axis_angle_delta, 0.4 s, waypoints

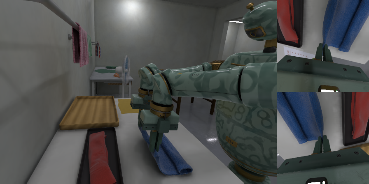R 541 -91 96, 9 -1 -100, 100 1 9, 5. L 539 70 94, 8 0 -100, -100 -1 -8, 5. Base. Camera 694 453 386, -23 -94 -26, -97 22 6

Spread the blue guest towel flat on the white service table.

right position: -3.6 0.1 2.6; rotation: 0.03 -1.00 0.00 4.9; gripper: 0.5
left position: -3.6 -0.1 2.6; rotation: 0.06 -1.00 0.01 4.5; gripper: 0.6
base: 0.1 0.0 0.0
